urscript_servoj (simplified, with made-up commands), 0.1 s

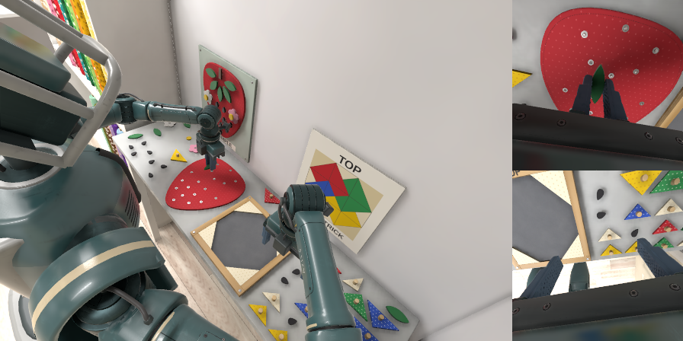R joints 94 70 -87 123 -85 95 -132, 369 -288 169, 1 0 -100, 8 -100 0, 110. L joints 64 37 -68 99 71 -99 55, 465 166 63, -1 1 -100, -2 -100 -1, 17. Torso joints 383. Base. Camera 79 -434 742, 52 49 -70, 75 -66 9
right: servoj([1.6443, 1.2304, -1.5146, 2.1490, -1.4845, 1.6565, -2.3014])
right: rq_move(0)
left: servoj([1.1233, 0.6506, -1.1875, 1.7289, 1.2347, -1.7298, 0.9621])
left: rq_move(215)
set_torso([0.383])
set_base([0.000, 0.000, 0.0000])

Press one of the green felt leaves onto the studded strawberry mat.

right: servoj([1.6438, 1.2310, -1.5146, 2.1484, -1.4841, 1.6557, -2.3025])
left: servoj([1.1204, 0.6213, -1.1893, 1.7116, 1.2221, -1.7248, 0.9985])
left: rq_move(237)
